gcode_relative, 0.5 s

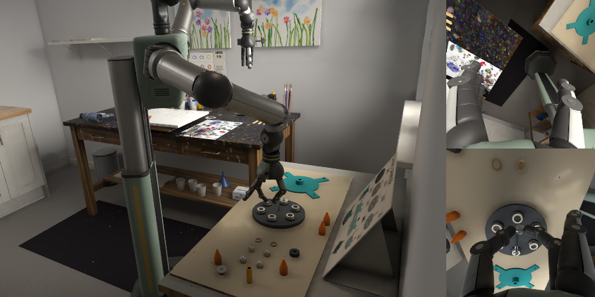R 422 -367 916, -4 1 -100, -93 38 4, 14, tips 0 -18 144, 23 85 143, 0 14 146, -23 86 142. L 426 387 1310, 0 0 -100, 0 -100 0, 126, tips 0 76 145, 23 -74 147, 0 -74 147, -23 -74 147. Base. Camera 267 -1435 1491, 0 94 -33, 100 -2 -5

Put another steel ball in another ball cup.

T1 G91 G1 X5.1 Y104.3 Z-26.9 A-0.1 B-0.3 C-6.1 S0.0
T2 G91 G1 X0.4 Y0.1 Z-0.1
